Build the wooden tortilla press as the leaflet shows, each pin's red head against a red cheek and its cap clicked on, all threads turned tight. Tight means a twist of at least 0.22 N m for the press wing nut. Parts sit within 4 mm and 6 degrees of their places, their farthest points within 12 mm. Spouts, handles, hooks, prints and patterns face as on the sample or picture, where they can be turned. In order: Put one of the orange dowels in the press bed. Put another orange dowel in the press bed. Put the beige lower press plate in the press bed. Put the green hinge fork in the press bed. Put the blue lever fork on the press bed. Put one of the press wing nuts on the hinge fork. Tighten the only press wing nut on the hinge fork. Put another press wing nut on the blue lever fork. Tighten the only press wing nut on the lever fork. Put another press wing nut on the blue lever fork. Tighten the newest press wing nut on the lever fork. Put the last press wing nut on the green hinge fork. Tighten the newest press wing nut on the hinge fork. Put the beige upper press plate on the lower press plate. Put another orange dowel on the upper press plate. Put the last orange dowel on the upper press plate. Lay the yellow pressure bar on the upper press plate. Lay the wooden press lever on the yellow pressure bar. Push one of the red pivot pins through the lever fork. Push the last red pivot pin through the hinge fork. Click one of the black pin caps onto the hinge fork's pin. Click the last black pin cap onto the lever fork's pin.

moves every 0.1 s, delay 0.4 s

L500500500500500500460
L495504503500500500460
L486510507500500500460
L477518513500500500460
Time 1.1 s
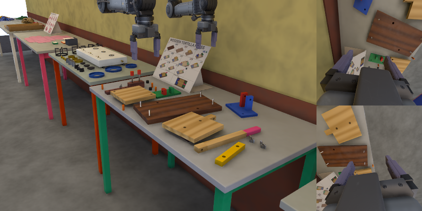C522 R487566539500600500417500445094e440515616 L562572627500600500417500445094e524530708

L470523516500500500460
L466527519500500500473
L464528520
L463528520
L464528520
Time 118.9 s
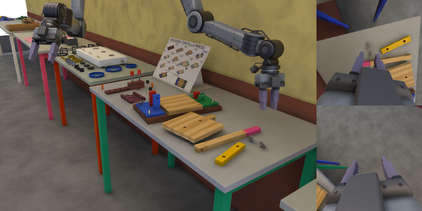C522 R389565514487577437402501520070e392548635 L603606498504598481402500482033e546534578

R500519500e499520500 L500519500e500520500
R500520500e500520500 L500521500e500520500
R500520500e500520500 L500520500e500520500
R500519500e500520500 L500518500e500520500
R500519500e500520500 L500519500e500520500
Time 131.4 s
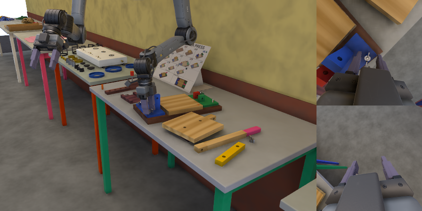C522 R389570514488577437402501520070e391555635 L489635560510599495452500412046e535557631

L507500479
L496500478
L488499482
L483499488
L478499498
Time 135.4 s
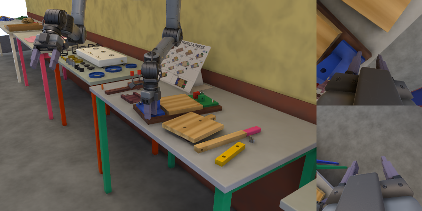C522 R389570514488577437402501520070e391555635 L490636548500600500453500412046e517558632

L492500520e511498512
L505501522e510497517
L513501520e508497519
L519501513e506497517
L522501503e502498510
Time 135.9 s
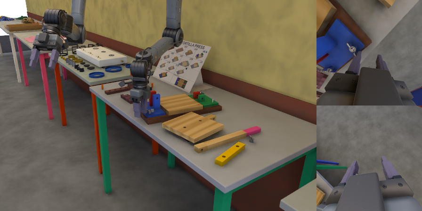C522 R389570514487577437402501520070e391555635 L479635554500600500452500412046e518558631

L524500493e498499504
L524499487e495500499
L518500483
L506500480
L496500478
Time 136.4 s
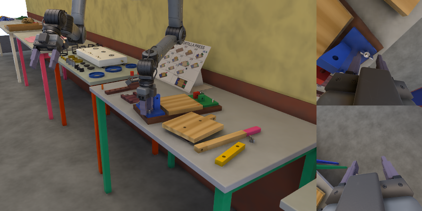C522 R389570515488577437402501520070e391555635 L487636560499600500453500412046e522557639

L488499480
L482499488
L478499499
L477500509
L477500513
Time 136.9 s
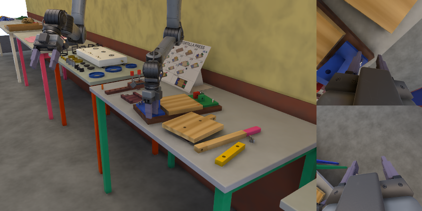C522 R389570515488577437402501520070e391555635 L492636550500600501453500412046e519558634

L482500515
L493500519
L504500521
L513501520
L519501512
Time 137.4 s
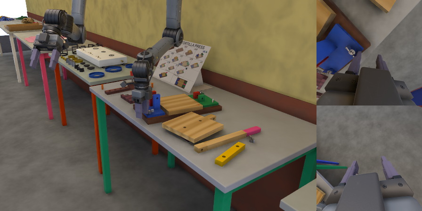C522 R389570514487577437402501520070e391555635 L480636552500600500452500412046e518558630

L524501500
L521501495
L514501500
L505501505
L500500504
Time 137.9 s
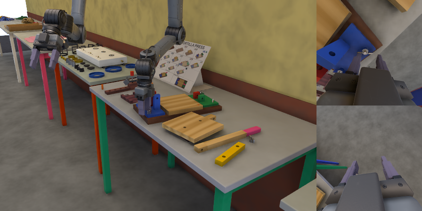C522 R389570514488577437402501520070e391555635 L484636560499600500452500412046e522557638

hold
L500500500
hold
hold
hold
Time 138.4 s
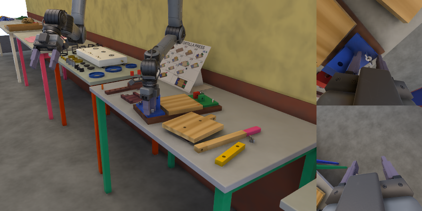C522 R389570514488577437402501520070e391555635 L489636560499600500453500412046e522556641

hold
L500501501
hold
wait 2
L500499500500500500460
L500499500500500500460
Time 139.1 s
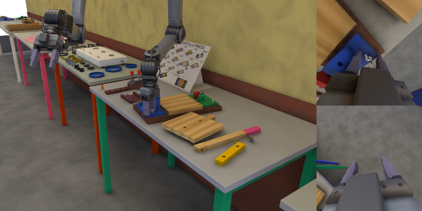C522 R389570514488577437402501520070e391555635 L489636561500600500453500412046e522556641

L500500500500500500460
hold
hold
L500500500500500500467
hold
hold
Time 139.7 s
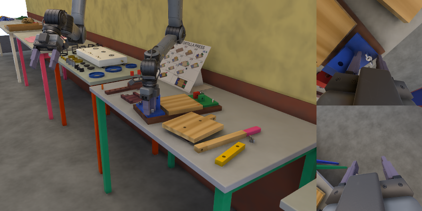C522 R389570514488577437402501520070e391555635 L489636561500600500453500412041e522556641

L500500500500509500500
L500500500500529500500
L500500500500543500500
L500500500500547500500
L501500500500539500500
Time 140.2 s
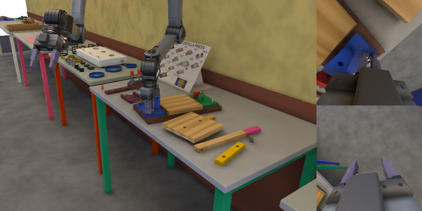C522 R389570514488577437402501520070e391555635 L489636561499600500451500413016e522556641

L501500500500520500500
hold
hold
L501500500500502499514
hold
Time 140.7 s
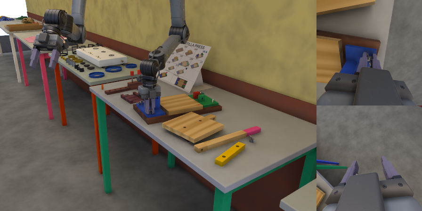C522 R389570514488577437402501520070e391555635 L489636561499600500407500464016e527556639

hold
hold
L500499500500501500500
L499490500
L500479500
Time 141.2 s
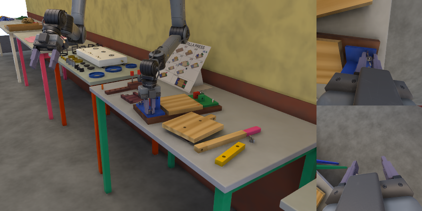C522 R389570514488577437402501520070e391555635 L489636561500600500406500466027e527556639

L500468500
L501461499500500500503
L509460495499501500500
L520463491
L532476485499502499500
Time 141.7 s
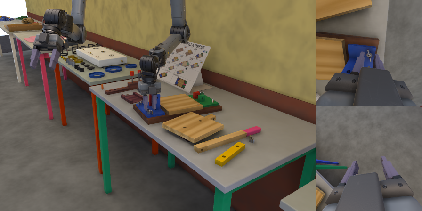C522 R389570514488577437402501520070e391555635 L489630561500600500406500467030e528556640

L541491479498503499503
L546498477498503499500
L546500478498503499500
L546501478498503499500
L546500477497503499500
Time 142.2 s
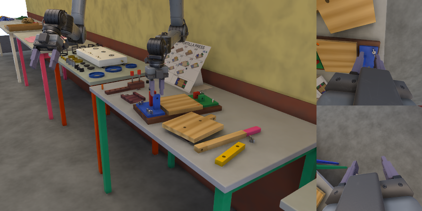C522 R389570514488577437402501520070e391555635 L500612556500600498405500470033e525555644

L546499477497503499500
L546500477497502499500
L546500477497502499500
L547499477498503499500
L546499477498503498500
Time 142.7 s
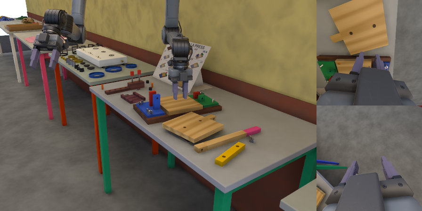C522 R389570514488577437402501520070e391555635 L526612543501600494403499475033e516557638

L546500478497503498500
L546500478497503499500
L546499478497503499500
L546499477498503499500
L546500478498503499500
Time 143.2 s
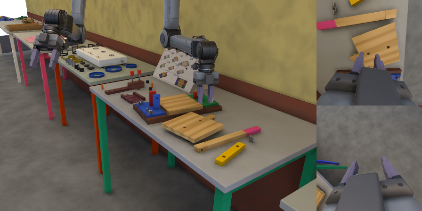C522 R389570514488577437402501520070e391555635 L552612530502599489402500480033e515559621

L546501478497503499500
L544505479497502500500
L539514481498502500500
L532523485498502499500e534487484
L521532490e529489490
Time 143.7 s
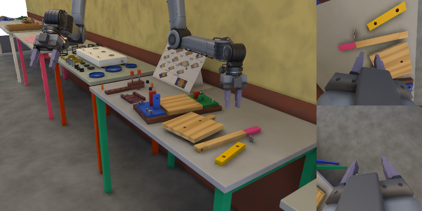C522 R389570514488577437402501520070e391555635 L578612518502599484401500487033e525557603

L511537495
L504534498
L501526500
L500514501
L499505501
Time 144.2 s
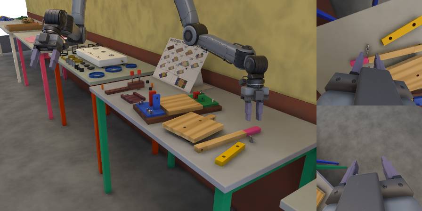C522 R389570514488577437402501520070e391555635 L595624509502598481401500490033e542550591

hold
hold
L500507501500499500500
L500515501499497500500
L500519501499496500500
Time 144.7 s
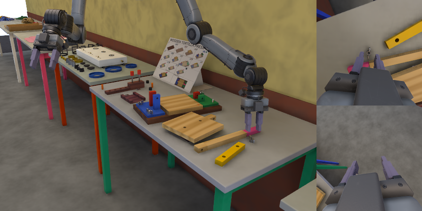C522 R389570514488577437402501520070e391555635 L596633509502598481401500490033e547548589

L499520501500497500500
L500517500
L500513499
L500508500
hold
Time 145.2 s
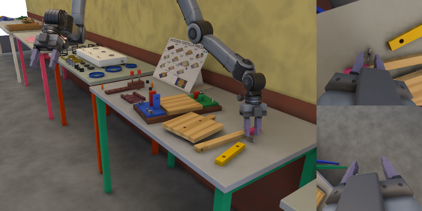C522 R389570514488577437402501520070e391555635 L595640510503598480401500485033e547547587

hold
L500500500500500500467
hold
hold
hold
hold
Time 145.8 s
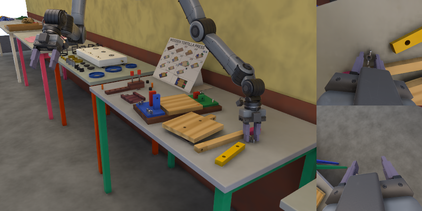C522 R389570514488577437402501520070e391555635 L596645510503598480401500485033e550544583

hold
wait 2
L500488500
L500474500
L500462500
L500453499
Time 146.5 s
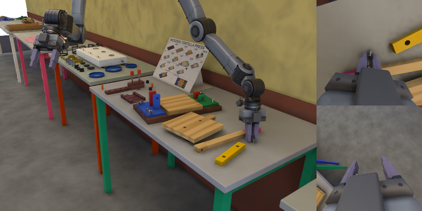C522 R389570514488577437402501520070e391555635 L596645510503598480401500485017e550543583

L500450500
L500452500
L500462500
L500472499
L500486499
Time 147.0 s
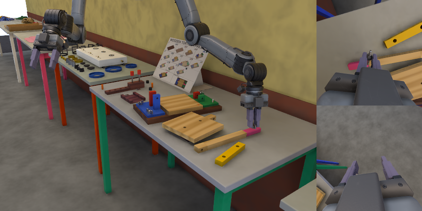C522 R389570514488577437402501520070e391555635 L596626509503598480401500485017e544549591

L500496500
hold
hold
B499499501
B493497505
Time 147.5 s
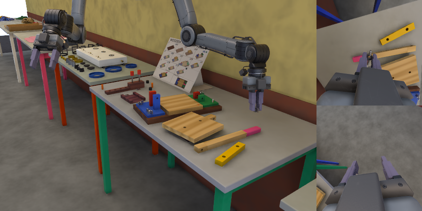C522 R389570514488577437402501520070e391555635 L595611509503598481401500485017e540551591

B483494513
B470490523
B459485531
B451481538
B446479542
B444479544
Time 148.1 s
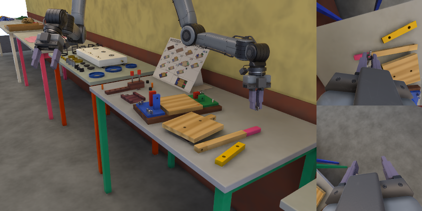C522 R391569516489577437402501518070e391555637 L598610515503598480401500483017e541551596

B444479544
B447480541
B453482537
B462485530
B472489522
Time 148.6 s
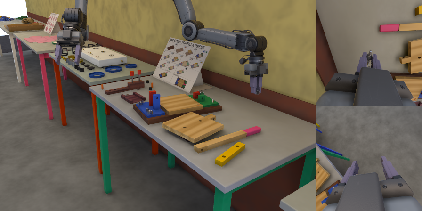C522 R409570537498577436400501504070e391555655 L613611566506598481405500469017e545551637

B483494513
hold
hold
hold
hold
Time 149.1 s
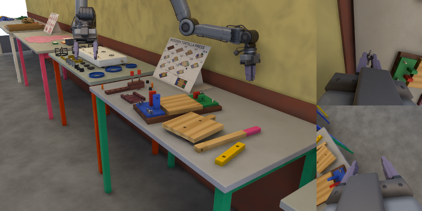C522 R421570557506577436400501491070e388555672 L620611613509598482410500457017e543551674

hold
hold
hold
L489500496
L477500492
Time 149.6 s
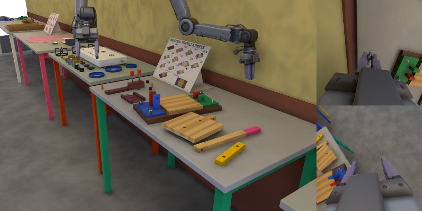C522 R422570557507577436401501490070e388555673 L620611615509598482410500456017e543551676

L465501488
L458501486
L454501484
L452501483
L452501484
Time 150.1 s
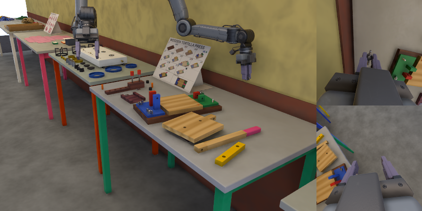C522 R422570558507577436401501490070e388555673 L614611612509598482410500456017e539552677

L453502484500501500500
L456508485
L460515486
L470525489
L481532493
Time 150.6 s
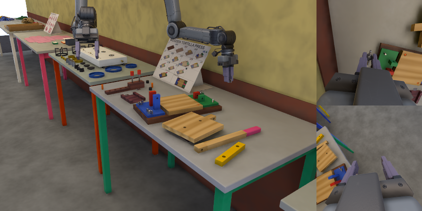C522 R422570558507577436401501490070e388555673 L587611603509598482410500456017e526557682

L491529497
L497522499
L500512500
hold
hold
